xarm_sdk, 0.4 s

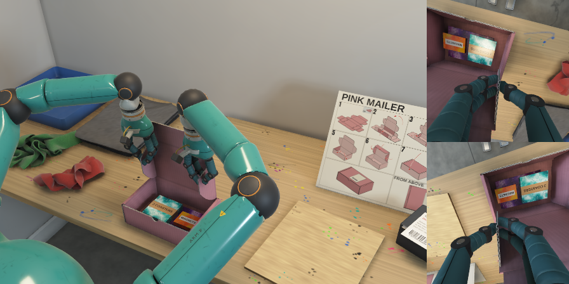R 553 -96 177, 8 0 -100, 18 98 1, 0, tips 0 -7 145, 12 6 146, -12 7 147. L 550 98 178, 8 0 -100, -20 98 -1, 0, tips 0 7 145, 12 -6 147, -12 -7 146. Base. Camera -228 -644 954, 69 45 -57, 52 -85 -4
right.set_servo_cartesian([553.0, -96.3, 177.0, 179.4, 4.3, 169.5])
right.set_gripper_position(0)
right.move_thumb(0.0, -7.3, 144.8)
right.move_index(11.5, 6.2, 145.5)
right.move_middle(-11.5, 6.6, 146.7)
left.set_servo_cartesian([550.2, 98.3, 178.2, -179.2, 4.4, -168.1])
left.set_gripper_position(0)
left.move_thumb(0.0, 7.4, 145.0)
left.move_index(11.5, -5.6, 146.5)
left.move_middle(-11.5, -6.9, 146.1)
base.move(0.0, 0.0, 0.0)

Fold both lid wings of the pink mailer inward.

right.set_servo_cartesian([525.3, -96.5, 157.7, 175.9, 20.7, 168.7])
right.set_gripper_position(1)
right.move_thumb(0.0, 19.8, 127.4)
right.move_index(11.5, -13.0, 135.2)
right.move_middle(-11.5, -16.2, 134.6)
left.set_servo_cartesian([523.0, 98.5, 158.7, -175.8, 21.0, -167.4])
left.move_thumb(0.0, -19.7, 127.9)
left.move_index(11.5, 16.5, 134.3)
left.move_middle(-11.5, 13.0, 135.4)
base.move(0.1, 0.0, 0.0)
